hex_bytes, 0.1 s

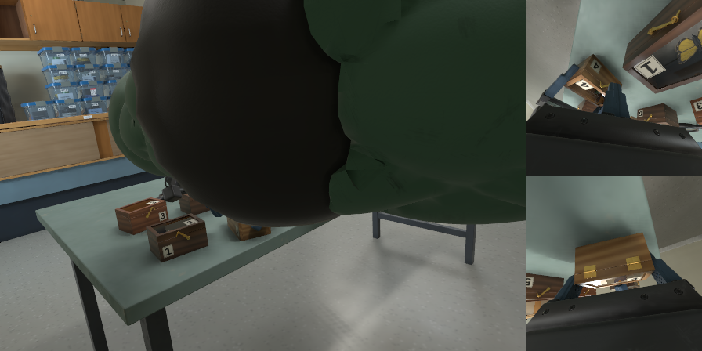R -58 267 710, -60 77 -23, 37 1 -93, 100. L -121 237 684, 30 88 37, -88 10 47, 0. Camera 298, -2 24 97, 100 9 0

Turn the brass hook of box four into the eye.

7FD8097FB80080080029E7FF8087DE800800800FEF
